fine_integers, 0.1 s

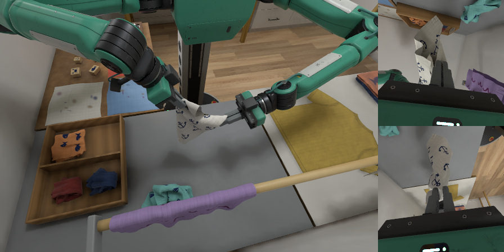R 518 -222 337, 0 51 -86, -100 1 0, 10. L 551 -93 244, 6 -95 -31, 100 7 -1, 2. Base. Camera 826 -283 719, -50 15 -85, 24 97 3
51822,-22224,33731,-19145,19309,5207,960,55129,-9332,24398,13702,14825,-10132,176,0,0,0

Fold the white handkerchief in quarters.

51980,-23296,32807,-18945,19078,5417,592,54638,-7771,26495,14628,15201,-9780,0,3,2,0
